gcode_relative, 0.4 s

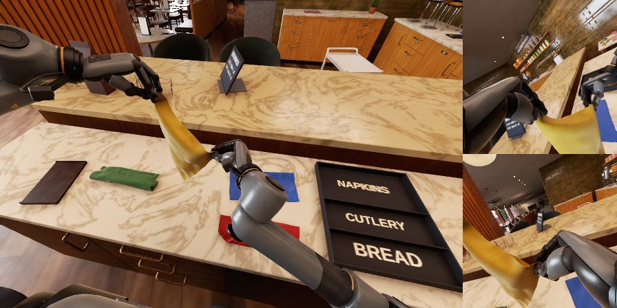R 484 134 264, 28 83 -47, 96 -26 12, 0, tips 15 40 124, 24 53 125, 6 50 125, -13 48 121. L 494 284 420, 32 -37 -87, -56 67 -49, 0, tips 12 -49 122, 23 -45 123, 6 -57 127, -12 -44 119. Base. Head 12 46. Camera 129 16 644, 68 14 -72, 20 -98 0

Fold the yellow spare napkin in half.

T1 G91 G1 X-5.1 Y4.4 Z5.2 A-13.0 B0.9 C5.0 S0.0
T2 G91 G1 X-7.6 Y32.9 Z-29.0 A1.5 B1.2 C7.9 S0.5
